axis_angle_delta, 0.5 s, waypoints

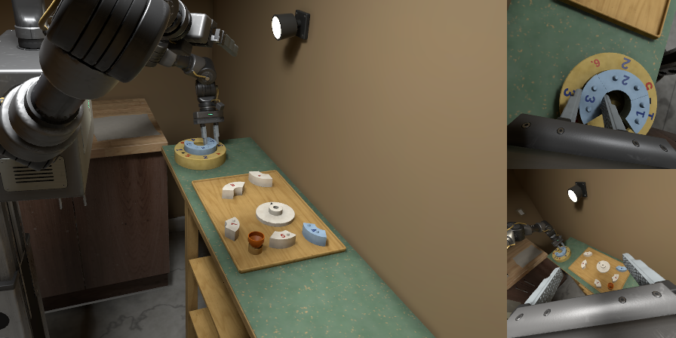R 395 -97 584, 57 66 -50, 78 -62 7, 110. L 522 565 67, 6 -38 -92, -97 -22 3, 36. Base. Camera 246 -1031 797, 24 85 -46, 97 -24 6

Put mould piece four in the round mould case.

right position: 0.0 0.0 0.0
left position: 0.0 0.0 1.6; rotation: -0.16 0.96 -0.24 0.5; gripper: 4.9
base: 0.0 0.0 0.0
